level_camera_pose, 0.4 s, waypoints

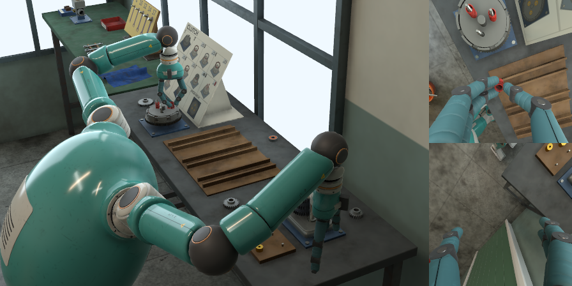R 203 844 1061, 0 100 1, 37 -1 93, 126, tips 0 -75 146, 12 74 147, -12 74 147. L -180 917 1962, 0 100 0, 100 0 2, 6, tips 0 12 146, 12 -11 146, -12 -10 147. Base. Camera 1070, -2 49 87, 100 4 0
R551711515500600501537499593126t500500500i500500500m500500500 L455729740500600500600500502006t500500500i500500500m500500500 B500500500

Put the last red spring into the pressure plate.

L443731764500600501600500506000t500496498i500504499m500505498
